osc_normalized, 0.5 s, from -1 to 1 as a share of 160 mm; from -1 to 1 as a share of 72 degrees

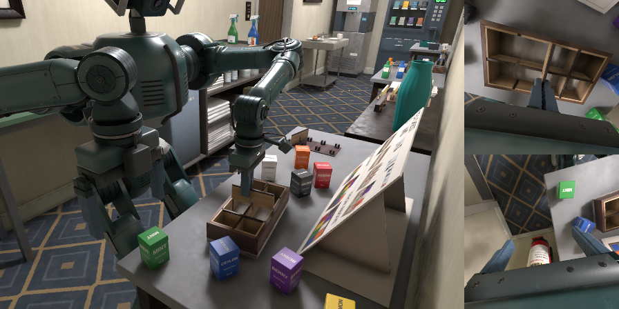R 382 -367 220, 1 0 -100, 0 100 0, 110. L 406 -40 90, 0 0 -100, 13 -99 0, 3. Base. Camera 732 -622 516, -48 76 -44, 84 55 2

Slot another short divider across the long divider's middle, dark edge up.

[0.000, 0.000, 0.000, 0.000, 0.000, 0.000, -1.00, 0.000, -0.001, -0.077, 0.000, 0.000, 0.000, 1.00, 0.000, 0.000, 0.000]
